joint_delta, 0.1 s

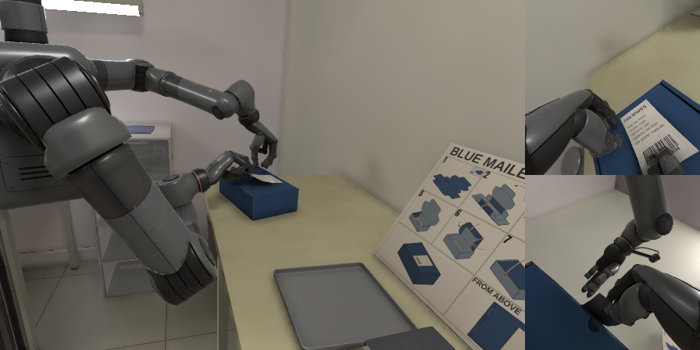R joints 26 18 -71 94 -75 -75 93, 526 68 108, 91 -6 -41, 41 10 91, 0, tips 17 41 123, 24 53 124, 6 52 125, -14 43 57. L joints 75 61 -79 111 60 -69 72, 602 110 115, -16 1 -99, -99 3 16, 17, tips 17 -30 123, 25 -63 124, 6 -63 125, -13 -40 67. Torso joints 622. Base. Camera 74 -711 407, 52 79 -32, 84 -53 4

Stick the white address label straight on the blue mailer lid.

R498500499499499499502500t500510497i499492497m500494497r500500500 L506440496479481480533500t500500500i500500500m500500500r500500500 B500500500
